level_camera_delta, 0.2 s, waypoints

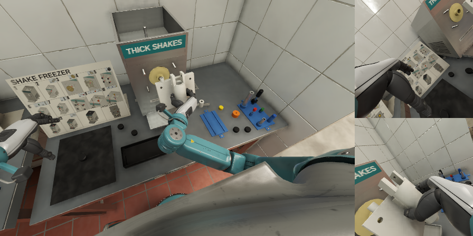R 7 384 385, -36 26 90, 93 -3 38, 34, tips 14 22 124, 24 70 125, 6 71 125. L -393 376 184, -6 95 30, 18 31 -93, 96, tips 15 12 123, 21 -106 124, 4 -106 125. Base. Camera 1344, 0 82 57, 100 0 0

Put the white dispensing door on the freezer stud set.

R470484497516502508485t506532489i498484496m500485495 L500500500500500500500 B500500500
